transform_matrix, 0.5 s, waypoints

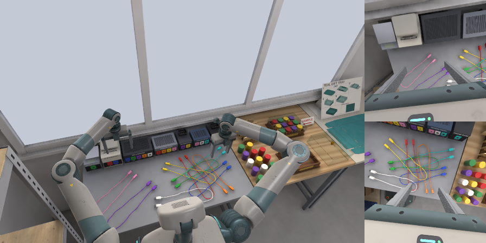R 490 -372 276, 3 0 -100, 4 -100 0, 88. L 702 170 255, 0 0 -100, 0 -100 0, 128. Base. Camera -217 120 1348, 67 -24 -71, -31 -95 3
right matrix: 0.999 0.036 0.034 0.490 0.036 -0.999 0.000 -0.372 0.034 0.001 -0.999 0.276; gripper: 0.088
left matrix: 1.000 0.000 -0.001 0.702 0.000 -1.000 0.002 0.170 -0.001 -0.002 -1.000 0.255; gripper: 0.128
base: 0.000 0.000 0.000

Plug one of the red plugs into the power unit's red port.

right matrix: 0.955 0.203 0.218 0.622 0.198 -0.979 0.044 -0.298 0.223 0.001 -0.975 0.157; gripper: 0.030
left matrix: 1.000 0.000 -0.002 0.703 0.000 -1.000 0.002 0.170 -0.002 -0.002 -1.000 0.254
